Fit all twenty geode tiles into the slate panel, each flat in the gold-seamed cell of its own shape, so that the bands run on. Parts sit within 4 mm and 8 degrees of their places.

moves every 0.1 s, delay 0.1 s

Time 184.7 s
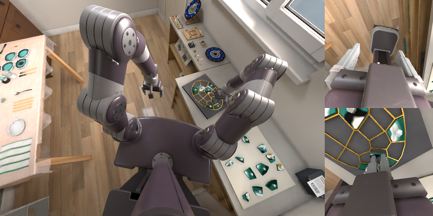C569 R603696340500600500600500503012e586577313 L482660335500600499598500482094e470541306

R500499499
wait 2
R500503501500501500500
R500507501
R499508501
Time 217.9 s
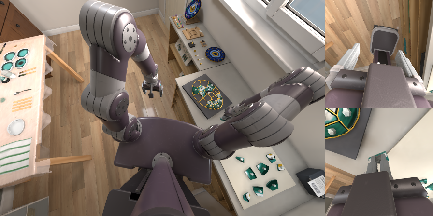C569 R609689305501600499591499458012e591566290 L482659335500600499598500482094e470539307

R498500564501519500500
R498500564501519500500
R498500564501519500500
R498500563501519500500
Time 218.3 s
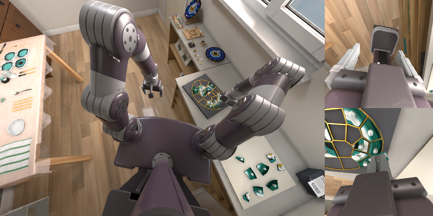C569 R609689331500600499576499435012e587572304 L482659335500600499598500482094e470539307

R499502559502518499500
R499504553502516499500
R499507539501512500500
R499509524501507500500
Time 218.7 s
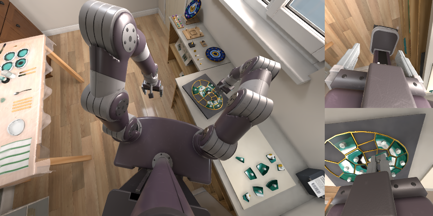C569 R608690355500600499557499418012e584582315 L482659335500600499598500482094e470539307

R500511511501503500500
R500510503
R500507500
hold
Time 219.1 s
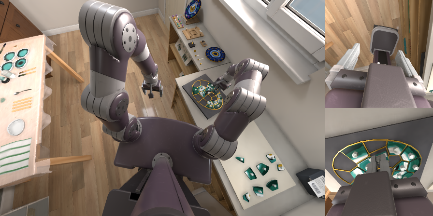C569 R608694362500600500552500414012e584588319 L482659335500600499598500482094e470539306

hold
hold
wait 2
R499498498
hold
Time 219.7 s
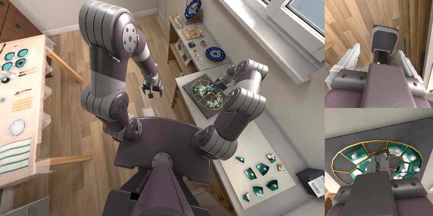C569 R608695362500600500552500414012e584589319 L482659335500600499598500482094e470539307

hold
hold
R500503499
R500507499
R500508499
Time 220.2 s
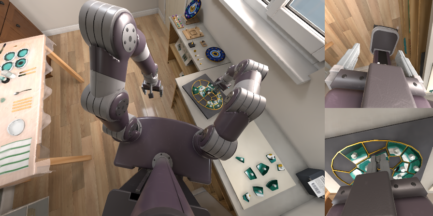C569 R608695362500600500552500414012e584589319 L482659335500600499598500482094e470539307

R500507499
R499506499500501499500
R499504499
hold
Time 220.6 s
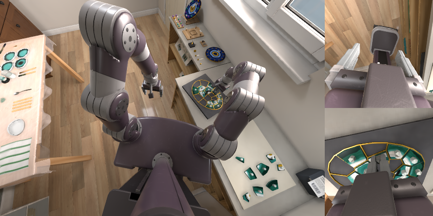C569 R608699362500600500551500414012e584592320 L482659335500600499598500482094e470539307

hold
hold
R500499500500500500500
hold
hold
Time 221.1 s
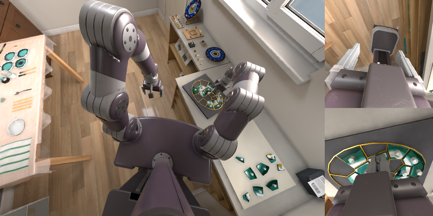C569 R609699362500600500551500414012e584592320 L482659335500600499598500482094e470539307

hold
R499499499
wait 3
R499499499500500500510
R499499499500500500509
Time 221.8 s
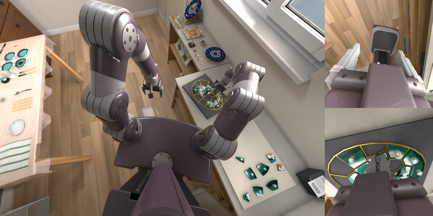C569 R608699362501600500551500414014e584592320 L482659335500600499598500482094e470539307

hold
hold
R500496499
R500488499
R499480498
